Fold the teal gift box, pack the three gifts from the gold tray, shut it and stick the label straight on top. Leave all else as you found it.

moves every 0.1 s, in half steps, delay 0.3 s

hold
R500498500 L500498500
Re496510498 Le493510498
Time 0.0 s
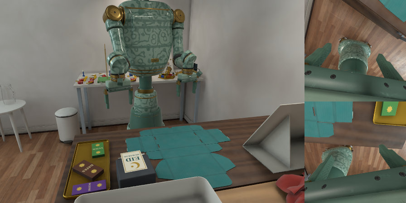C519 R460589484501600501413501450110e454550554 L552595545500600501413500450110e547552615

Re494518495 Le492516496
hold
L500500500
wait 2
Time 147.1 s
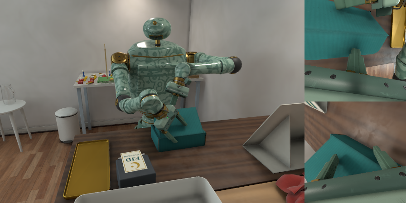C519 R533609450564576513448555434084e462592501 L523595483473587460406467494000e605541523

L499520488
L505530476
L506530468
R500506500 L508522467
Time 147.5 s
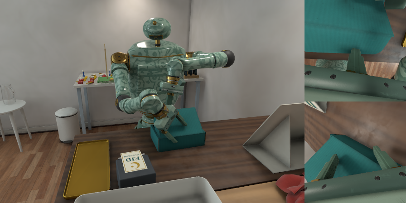C519 R533609450563576513448554434084e462592501 L519596484484596479404480483000e596537519

R498512501 L507514470
R500512503 L506508481
R500510503
R500514503 L500506500
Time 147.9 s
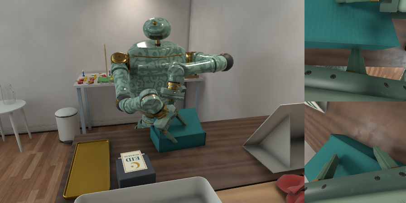C519 R533609450564576513448554434084e462592501 L521601478483596480404480483000e595542518

R498520504 L500514503
R498526504 L498518504
R498532504 L499520506
R498534504 L499520508
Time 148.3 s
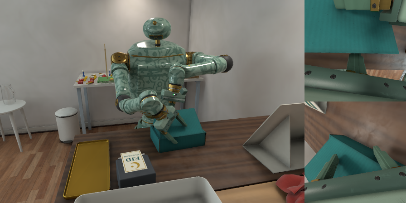C519 R533610450564576513449555434085e462592501 L521603477483596480404480483000e595543518

R498536504 L500518507
R498534504 L501510502498498501500
hold
hold
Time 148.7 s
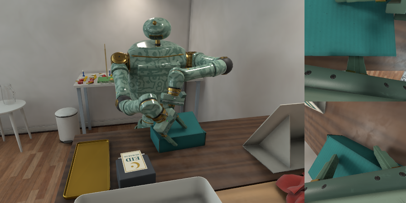C519 R533613450566574514449556435086e462593502 L520608479483596480404480483000e595546518

hold
L500494503
L500490513
L499484518
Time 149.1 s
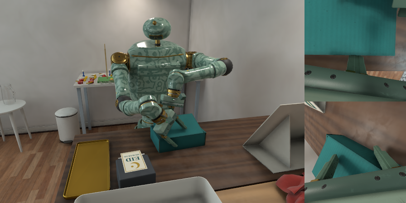C519 R533614450566574514450557435086e462594502 L520610480483596480404479482000e595546518

L503474520
L512456516
L523440508501502502500
L536450491505502514500
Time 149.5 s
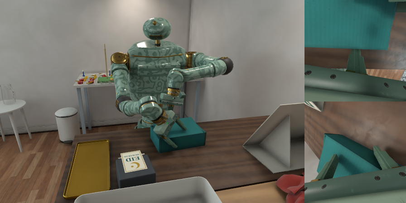C519 R533616450564575514449556434085e462594503 L520608483483596479404479482000e597544519

L545472476509502526500
L549494466512504533500
L548510461512504536500
L541522464510502530500
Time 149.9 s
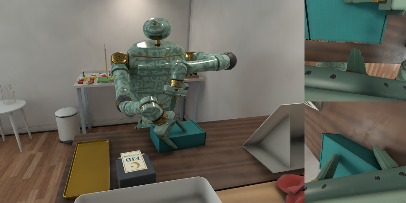C519 R533616450564576514449555434085e462594503 L526597483476595481405473482000e606542524

L530530473507500522500
L515530486502500513500
R500504500 L503528500
R500494497 L499528506
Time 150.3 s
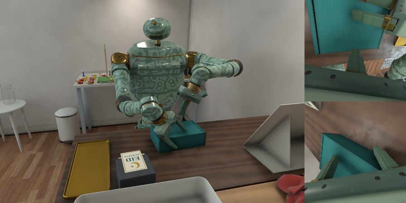C519 R533616450564576514449555434085e462594503 L536600475454588489414453481000e615554530

R500480493 L498530507
R503460488 L499526506
R504446485e513466480 L501520504
R502452486e514470485 L500516503
